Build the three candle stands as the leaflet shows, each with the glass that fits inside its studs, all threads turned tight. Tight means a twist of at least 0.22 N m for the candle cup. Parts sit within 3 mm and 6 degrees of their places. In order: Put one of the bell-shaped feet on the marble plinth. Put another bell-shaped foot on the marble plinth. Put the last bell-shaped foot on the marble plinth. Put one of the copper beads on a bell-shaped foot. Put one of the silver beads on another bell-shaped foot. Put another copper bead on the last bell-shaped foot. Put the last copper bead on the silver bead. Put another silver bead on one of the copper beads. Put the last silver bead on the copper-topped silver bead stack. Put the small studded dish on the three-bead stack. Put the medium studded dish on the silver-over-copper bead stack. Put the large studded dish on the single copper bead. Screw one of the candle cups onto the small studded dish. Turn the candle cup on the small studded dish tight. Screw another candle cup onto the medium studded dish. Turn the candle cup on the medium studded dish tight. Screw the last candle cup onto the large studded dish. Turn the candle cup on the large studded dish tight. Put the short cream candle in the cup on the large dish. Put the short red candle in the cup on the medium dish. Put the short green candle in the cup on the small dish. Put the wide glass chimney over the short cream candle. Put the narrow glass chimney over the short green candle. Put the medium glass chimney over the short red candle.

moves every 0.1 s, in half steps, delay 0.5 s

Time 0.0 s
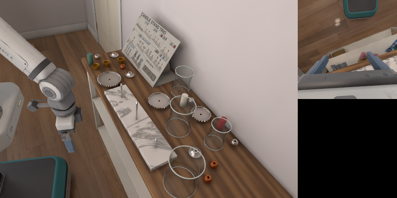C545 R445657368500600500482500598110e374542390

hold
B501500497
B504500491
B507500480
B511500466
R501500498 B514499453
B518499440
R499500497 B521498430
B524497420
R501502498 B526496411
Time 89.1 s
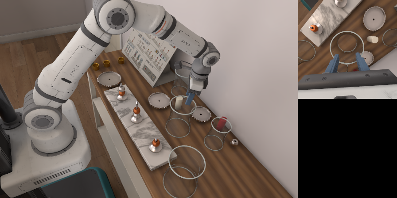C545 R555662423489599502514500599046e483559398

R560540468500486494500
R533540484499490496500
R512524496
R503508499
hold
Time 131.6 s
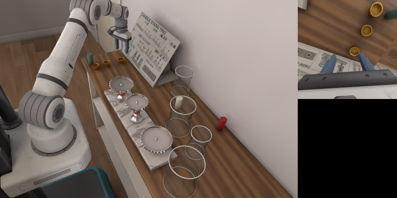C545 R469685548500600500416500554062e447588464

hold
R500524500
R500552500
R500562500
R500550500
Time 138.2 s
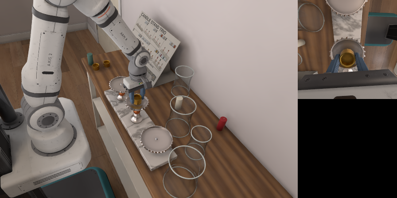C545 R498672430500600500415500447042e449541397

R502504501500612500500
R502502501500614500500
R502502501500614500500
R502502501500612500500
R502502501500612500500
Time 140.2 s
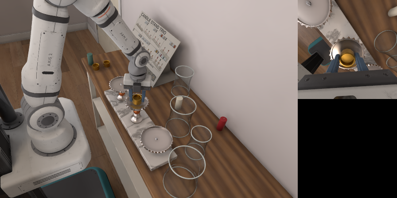C545 R498672430500600500599500486042e449541397

hold
R502502501500500500510
R502502501500500500509
hold
hold
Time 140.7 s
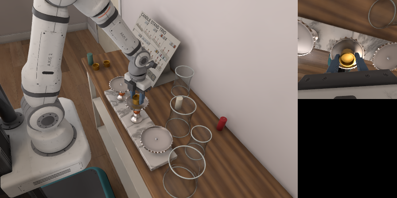C545 R498672430500600500575500434042e449541397

R498500499500496500500
R500500500500480500500
R500500500500460500500
R500500500500428500500
R500500500500402500500
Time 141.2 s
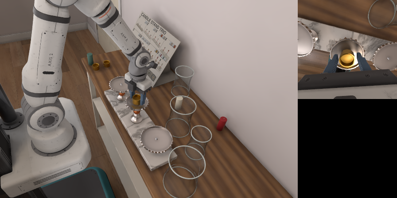C545 R498673430500600500575500434051e449542398

R500498500500392500500
R500498500502388501500
R500500500502388501500
R500500500500388500500
R500500500500388500500
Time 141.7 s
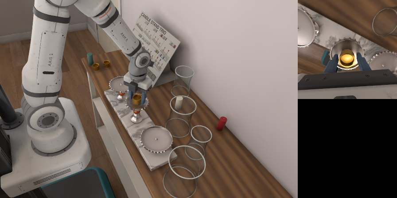C545 R498673430500600500592500460051e449542398

R500500500500388500500
R500500500500388500500
R500500500500388500500
R500500500500388500500
R500500500500390500500
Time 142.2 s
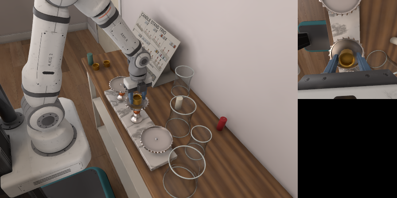C545 R498673430500600500582500558051e449542398

R500500500501390498500
R498500499501388498500
R498498499500388500500
R500498500500388500500
R502500501500388500500
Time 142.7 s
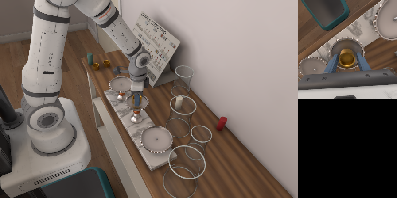C545 R498673430499600500491500600051e449542398

R500500500500388500500
R500500500498388499500
R500500500501388498500
R500500500500388500500
R501500498500388500500
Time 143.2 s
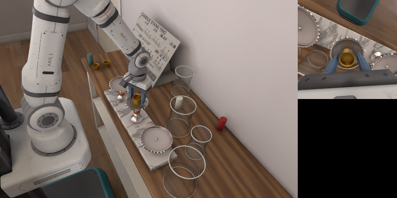C545 R498673431500600501410500543051e449542397

R500500500500388500500
R498500499500388500500
R500498500501388498500
R500498500501394498500
R500500500500416500500
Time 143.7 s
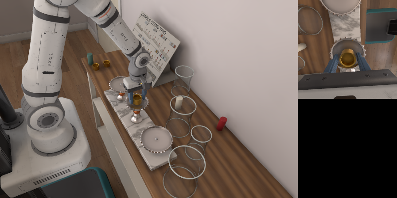C545 R498673430500600500418500443051e449542398

R500500500500444500500
R500500500500472500500
hold
hold
R500500500500500500500
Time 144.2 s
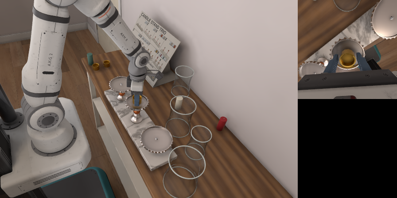C545 R498673430500600500506500400051e449541397

R500500500500500500485
hold
hold
hold
R500500500500504500500
R500500500500518500493
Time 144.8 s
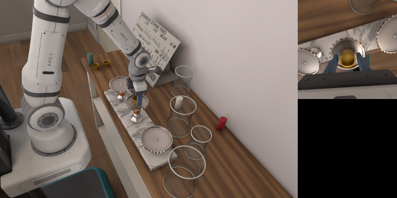C545 R498673430500600500532500405051e449542398

R500500500500540500500
R500500500500572500504
R500500500500598500500
R500500500500610500500
R499500502500612500500
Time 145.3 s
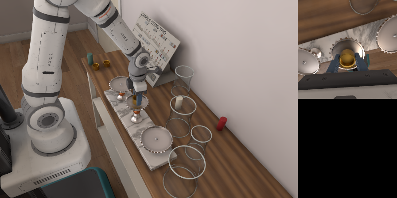C545 R498673430500600500531500405042e449542398

R499500502500612500500
R499500502502612501500
R501500503502612501500
R501498503500612500500
R501498503500612500500
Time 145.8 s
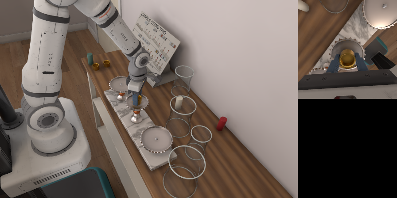C545 R498673430500600500462500407042e449542398

R501498503500612500500
R501498503500612500500
R501498503500612500500
R501498503500612500500
R503498503500612500500
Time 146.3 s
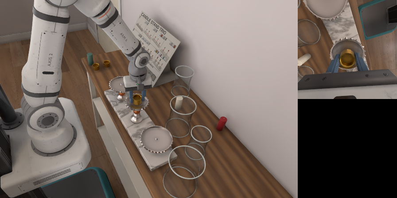C545 R498673430500600500401500486042e449542398

R504498501500612500500
R504498501500612500500
R504498501500612500500
R504498501500612500500
R504498501500612500500
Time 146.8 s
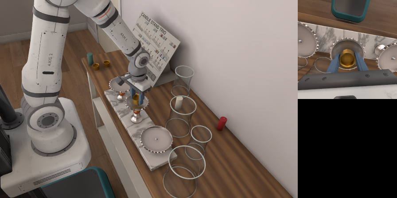C545 R498673430500600500438500578042e449542398

R502498501500612500500
R502498501500610500500
R503498499500610500500
R503498499500612500500
R503498499500612500500
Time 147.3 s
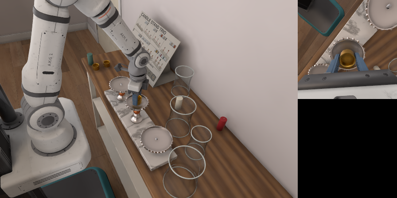C545 R497673430499600500536500593042e449542398

R503498499500612500500
R503498499500608500500
R500498500500586500500
R500498500500556500500
R500498500500528500500
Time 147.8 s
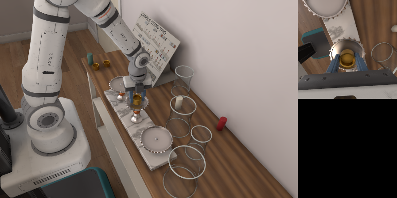C545 R498673430500600500599500516042e449542398

R500498500500510500500
hold
hold
R500498500500500500510
R500498500500500500509
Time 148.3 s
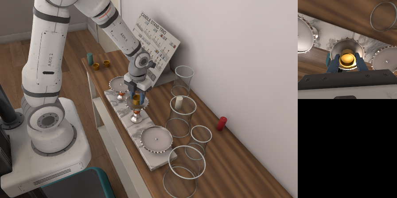C545 R498673430500600500578500437042e449542398

hold
R500498500
hold
hold
R500500500500490500500
R500500500500472500500
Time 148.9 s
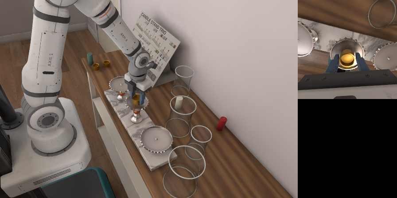C545 R498673430500600500575500434050e449542398

R500500500500444500500
R500500500500414500500
R500498500500396500500
R500498500500390500500
R500500500500388500500
R500500500500388500500
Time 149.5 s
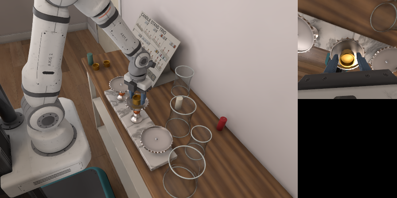C545 R498673430500600500584500446051e449542398

R500500500500388500500
R500500500500388500500
R498500499500388500500
R500500500500388500500
R500498500500388500500
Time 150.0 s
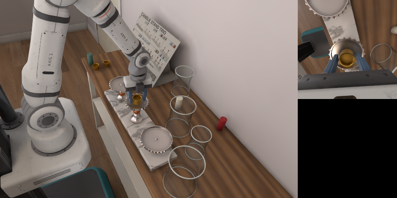C545 R498673431500600500592500539051e449542398

R501500498500388500500
R501500498500388500500
R500500500500388500500
R500498500500388500500
R500500500501388498500
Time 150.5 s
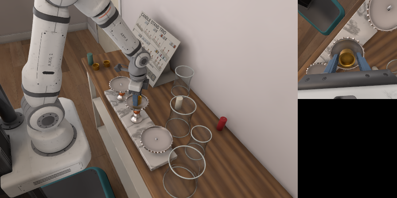C545 R498673431500600500512500599051e449542398

R500500500501388498500
R500500500500388500500
R500500500500388500500
R500500500500390500500
R498498499500390500500
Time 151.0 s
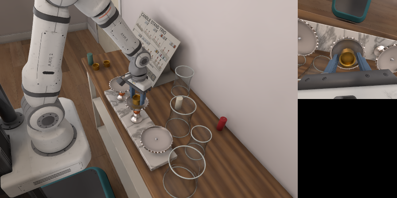C545 R498673430499600500420499561051e449542398

R500498500501388498500
R500500500501388498500
R500500500500388500500
R500500500500388500500
R500500500500388500500
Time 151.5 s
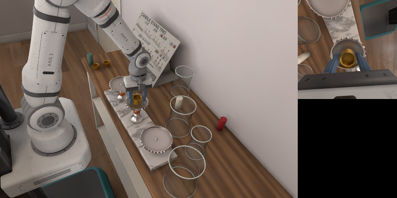C545 R498673430499600500407500462051e449542398

R500500500501402498500
R500500500501430498500
R500500500500458500500
hold
hold
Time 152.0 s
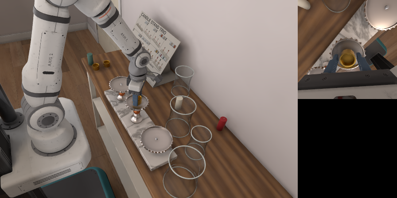C545 R498673430499600500486500401051e449542398

hold
R500498500500500500485
hold
hold
hold
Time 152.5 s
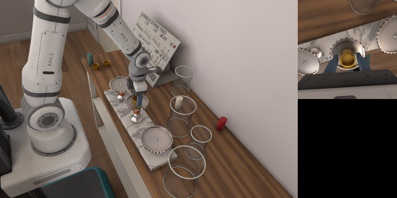C545 R498673431500600500532500405051e449542398

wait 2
R498500499500504500493
R498500499500520500504
R498500499500540500500
R498500499500572500500
R498500499500598500500
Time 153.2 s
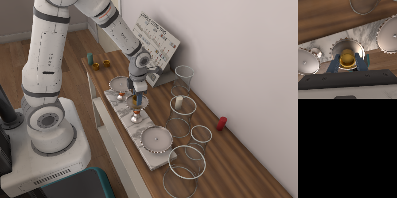C545 R498673430500600500532500405041e449542398

R499500502500610500500
R499500502500612500500
R499500502500614500500
R499500502500614500500
R499500502500612500500
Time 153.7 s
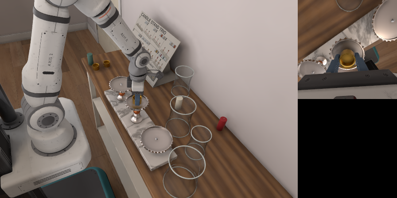C545 R498673430500600500492500400041e449542398

R501500504500612500500
R501500504500614500500
R501500504500614500500
R501500504502612501500
R503500503502612501500
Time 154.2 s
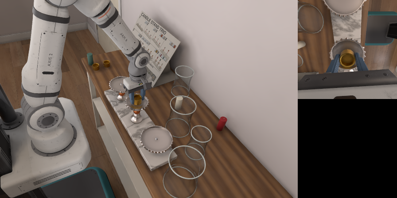C545 R498673430500600500410500456041e449542397

R503498503502612501500
R503498503502612501500
R503498503502614501500
R504498501502614501500
R504498501500612500500
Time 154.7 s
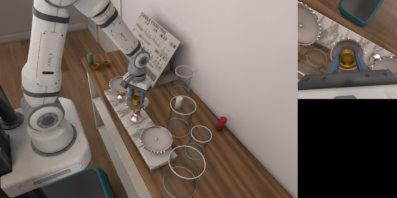C545 R497673430500600500417500555041e449542398

R504498501500612500500
R504498501500614500500
R504498499500614500500
R504498499500612500500
R504498499500612500500
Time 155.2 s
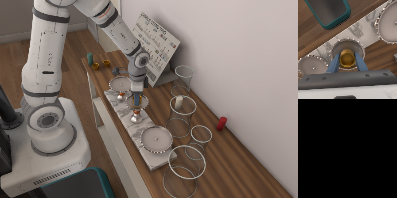C545 R497673430500600500506500600041e449542398

R503498499500612500500
R503498499500614500500
R503498499500614500500
R501498498500608500500
R501498498500584500500
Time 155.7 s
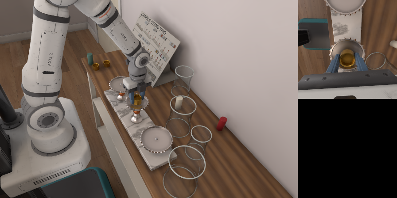C545 R497673431499600500589500545041e449542398

R501498498500558500500
R501498498500530500500
hold
hold
R501498498500500500510
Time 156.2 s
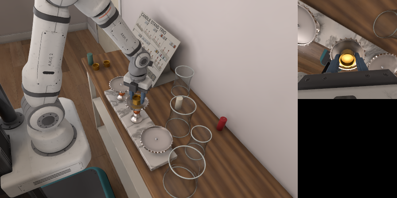C545 R498673431500600500586500449041e449542398

R501498498500500500509
hold
hold
R500498500500494500500
R499500502500470500500
R500500500500440500500
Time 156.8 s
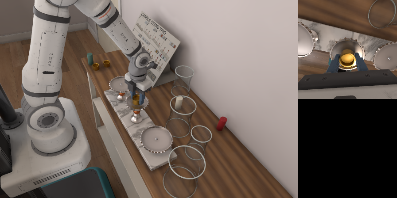C545 R498673431500600500574500433041e449542398

R500500500500414500500
R500500500500396500500
R498500499500390500500
R498500499500388500500
R500498500500388500500
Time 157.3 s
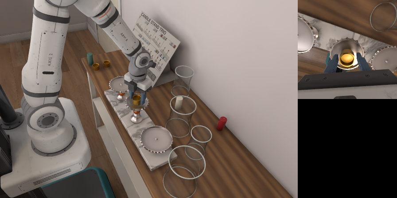C545 R498673430500600500584500445050e449542398

R500500500500388500500
R500500500500388500500
R500500500500388500500
R500498500500388500500
R500500500500388500500
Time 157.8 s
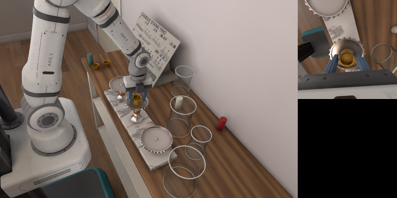C545 R498673430500600500592500539050e449542398

R500500500500388500500
R500500500500388500500
R500500500500388500500
R500500500500390500500
R500500500500390500500
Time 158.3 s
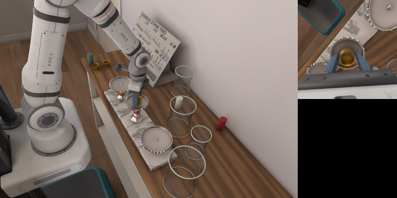C545 R498673430500600500513500599050e449542398

R500498500500388500500
R500498500500388500500
R500500500500388500500
R500500500500388500500
R500500500501390498500
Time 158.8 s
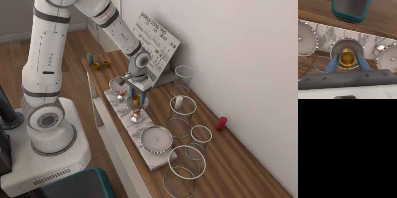C545 R498673430500600500421500562050e449542398

R500500500501404498500
R498500499500424500500
R500500500500456500500
hold
hold
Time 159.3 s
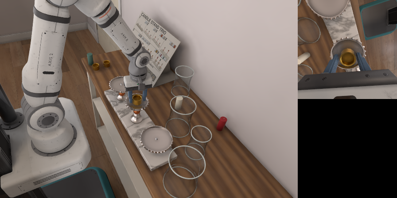C545 R498673430500600500407500463050e449542398

hold
R500498500500500500486
hold
R500500500
hold
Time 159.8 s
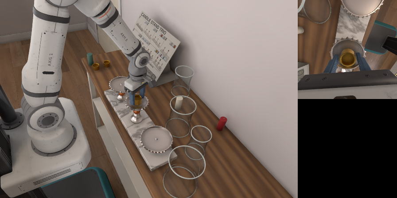C545 R498673430500600500434500425050e449542398

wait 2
R502500501500520500493
R502500501500556500504
R502500501500588500500
R502500501500604500500
R502500501500610500500
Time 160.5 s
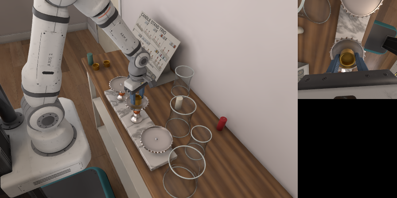C545 R498673430500600500434500425042e449542397

R502500501500612500500
R502500501500614500500
R502500501500614500500
R502500501500614500500
R502500501500614500500
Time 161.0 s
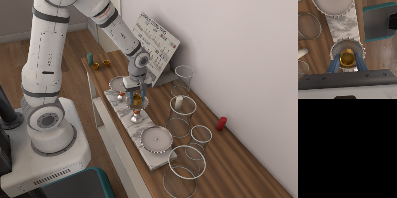C545 R498673430500600500404500472041e449542397

R502500501500612500500
R502500501500612500500
R502500501500614500500
R502500501500614500500
R502500501500612500500
